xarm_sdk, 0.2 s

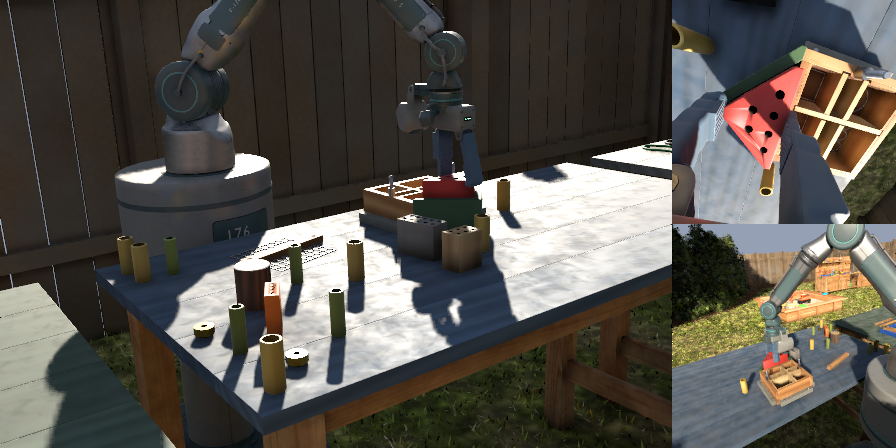R 507 257 861, 0 0 -100, -98 20 0, 67. Base. Camera 1367 -916 1191, -68 68 -28, 71 70 -5
arm.set_servo_cartesian([507.4, 256.7, 861.0, -180.0, 0.0, -101.8])
arm.set_gripper_position(635)
base.move(0.0, 0.0, 0.0)

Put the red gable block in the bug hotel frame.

arm.set_servo_cartesian([507.6, 256.8, 855.6, -179.9, 0.0, -101.7])
arm.set_gripper_position(542)
base.move(0.1, 0.0, 0.0)
